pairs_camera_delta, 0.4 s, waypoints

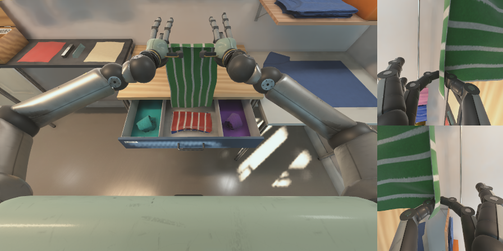R 107 -329 571, -20 -71 68, -1 -69 -72, 0, tips 0 -8 142, 23 78 145, 0 4 143, -23 87 141. L -87 -328 574, 21 -70 68, 0 70 72, 0, tips 0 8 143, 23 -78 145, 0 -4 144, -23 -78 145. Base. Head 0 57. Camera 1450, 0 -54 -84

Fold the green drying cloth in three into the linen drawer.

R: position x=+0 y=+16 z=+23 rotation rx=-1.8 ry=+0.0 rz=-0.1 thumb thumb_x=+0 thumb_y=+23 thumb_z=-14 index index_x=+0 index_y=+1 index_z=+0 middle middle_x=+0 middle_y=-33 middle_z=-23 ring ring_x=+0 ring_y=+1 ring_z=-1 | L: position x=-1 y=+16 z=+22 rotation rx=-1.9 ry=+0.0 rz=+0.0 thumb thumb_x=+0 thumb_y=-25 thumb_z=-15 middle middle_x=+0 middle_y=+35 middle_z=-27 | base forward=+0 left=+0 turn_left=+0.0 | head pan=+0.0 tilt=-0.1
